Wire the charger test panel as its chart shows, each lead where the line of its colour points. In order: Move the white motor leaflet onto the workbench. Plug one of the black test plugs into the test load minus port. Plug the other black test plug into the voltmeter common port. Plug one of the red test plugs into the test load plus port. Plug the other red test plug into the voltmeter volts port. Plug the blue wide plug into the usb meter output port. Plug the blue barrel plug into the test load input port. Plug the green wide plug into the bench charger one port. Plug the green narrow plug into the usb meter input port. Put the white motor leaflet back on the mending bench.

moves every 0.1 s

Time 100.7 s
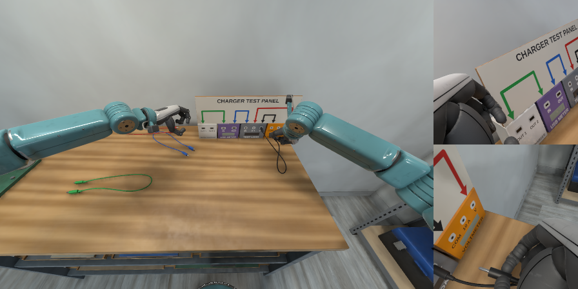C543 R561599367455570556586551505000t517535606i519555608m506545563e607564285 L472584366550584520465541416012t518472607i517434608m507457574e390548284 E500543

R514510526500508502500t501505498i501495498 L505505509507508498500
R505509524500503501500t501506497i501494497 L504504508506507498500
R500508521t501507497 L504505508506506499500
R500506518i502493496 L504504507506506499500
R500503510t501505498i501495498 L503502504503504499500e505513501
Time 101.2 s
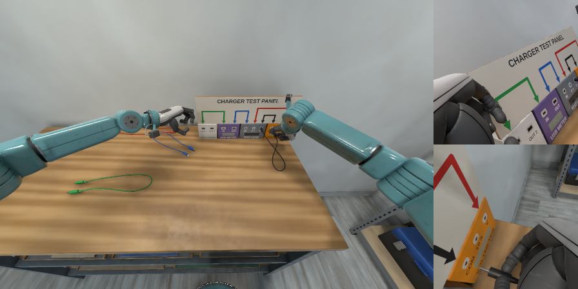C543 R565604379457569559585553499000t518535606i519555608m506545563e601564290 L475587371555580523456551426012t518472607i517434608m507457574e394555286 E500543

R500501503t501504498 Le501502501
hold
Rt500504498
hold
R500500501
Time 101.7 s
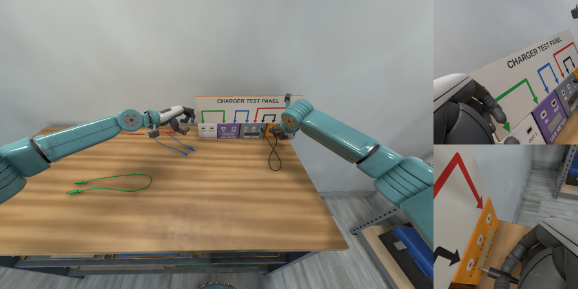C543 R565604380458569559585553499000t518535606i519555608m506545563e600564290 L475587371556580523455552427012t518472607i517434608m507457574e394555286 E500543

R500500504497499500500
R500500506495498500500
R500500504496499500500
hold
L500500500
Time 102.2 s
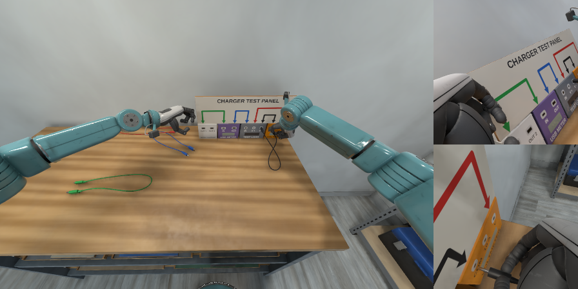C543 R565604381457572555585553498000t518535606i519555608m506545563e598563292 L475587371556580523455552427012t518472607i517434608m507457574e394555286 E500543

hold
hold
R501501501
R501501502
R501500503
R500499504
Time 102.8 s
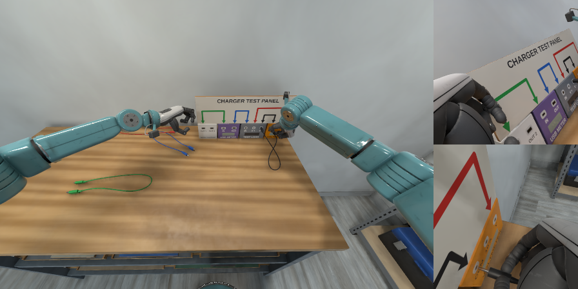C543 R565604382457572555585553498000t518535606i519555608m506545563e597563292 L475587371556580522455552427012t518472607i517434608m507457574e394555286 E500543

R500500504
R500500504
hold
hold
hold
